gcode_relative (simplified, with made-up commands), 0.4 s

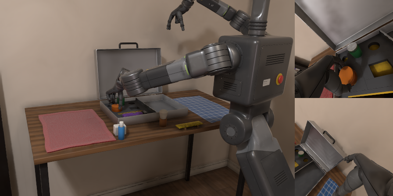R 586 -151 488, 0 0 -100, 100 0 0, 96, tips 15 -12 123, 23 106 124, 6 106 125, -10 40 66, -22 39 60. L 651 220 56, -1 0 -100, -100 -4 1, 50, tips 15 -14 124, 24 -80 125, 6 -78 125, -10 -43 56, -22 -42 51. Base. Camera -552 1003 560, 73 -61 -30, -63 -77 4

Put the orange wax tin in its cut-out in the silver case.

T2 G91 G1 X-0.9 Y0.2 Z-9.3 A0.0 B0.0 C0.0 S35.4
